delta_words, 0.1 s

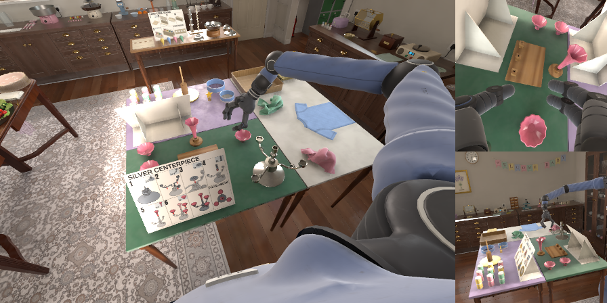R 4 647 746, -57 81 -14, -44 -15 89, 60, tips 0 -42 168, 15 40 169, -15 41 169. Base. Head -24 49. Camera 879, -1 76 65, 100 2 0

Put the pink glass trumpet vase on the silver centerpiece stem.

R left 45 down 28 away 36 tipnear 5 cw 5 tipleft 8 close 1t500500500i500500500m500499500 B500500500
